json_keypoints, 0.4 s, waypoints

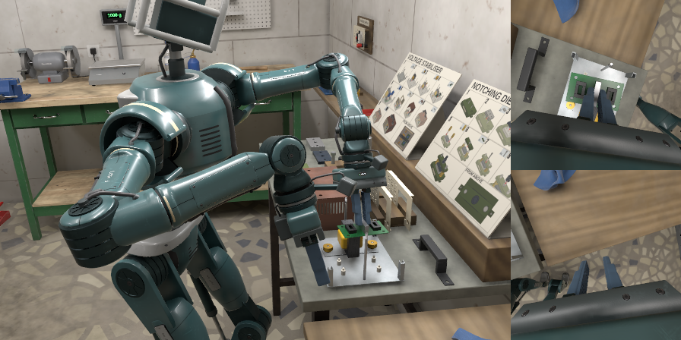R 444 -354 1052, 33 -11 -94, 31 -93 21, 27. L 474 -21 981, 16 -28 -95, -88 -48 0, 9. Base. Camera 576 -1027 1524, -31 87 -38, 95 32 -4
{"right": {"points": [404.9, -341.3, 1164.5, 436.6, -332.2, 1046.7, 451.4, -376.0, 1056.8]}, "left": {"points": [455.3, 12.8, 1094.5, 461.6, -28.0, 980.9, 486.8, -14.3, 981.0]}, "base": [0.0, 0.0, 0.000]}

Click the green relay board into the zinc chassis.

{"right": {"points": [405.5, -339.9, 1164.4, 436.6, -331.1, 1046.5, 451.2, -374.9, 1056.5]}, "left": {"points": [455.4, 8.9, 1033.7, 465.9, -30.3, 920.3, 483.7, -20.5, 920.4]}, "base": [-0.5, -0.2, 0.000]}
